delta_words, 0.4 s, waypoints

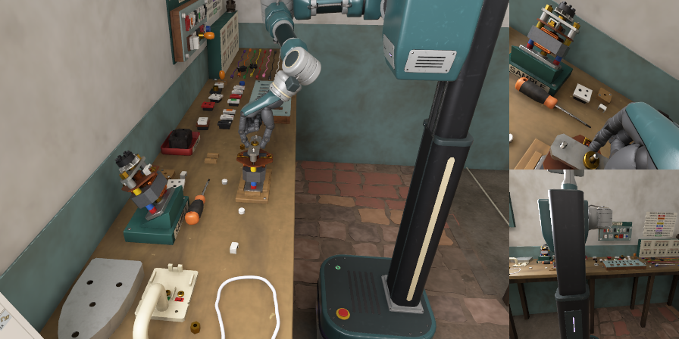R 0 443 881, -3 99 -15, -99 -2 11, 12, tips 15 28 124, 15 65 125, 6 45 63, -10 43 56, -22 42 51. Base. Camera 1375, 0 51 86, 100 0 0

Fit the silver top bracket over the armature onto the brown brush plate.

R down 10 close 12t502519494i504482493m500500500r500499500l500500500
